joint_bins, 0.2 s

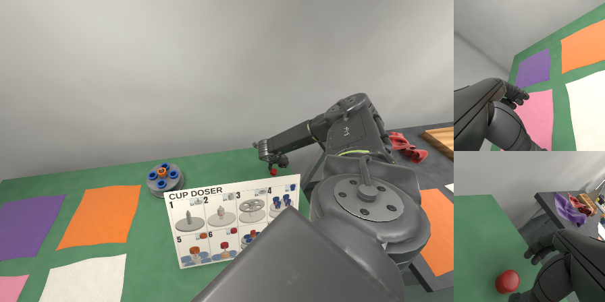R joints 72 72 -124 89 -131 66 -34, 348 -549 910, 0 0 -100, -20 -98 0, 49, tips 12 8 104, 20 70 105, 5 70 105, -8 34 56, -18 33 50. L joints 41 110 -70 127 59 -28 42, 369 432 1110, 0 0 -100, -100 0 0, 81, tips 13 10 103, 18 -89 104, 3 -90 105, -11 -90 102, -24 -88 86. Torso joints 909. Base. Head -40 48. Camera 113 -51 1577, 51 -43 -74, -64 -77 0

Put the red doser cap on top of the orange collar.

123 123 128 122 129 124 130 116 129 137 127 127 125 127 128 124 127 128 129 127 128 128 127 128 128 128 128 128 128 128 255 128 128 128 128 128 128 128 128 128 128 128 128 128 128 128 128 128 128 128 128 128
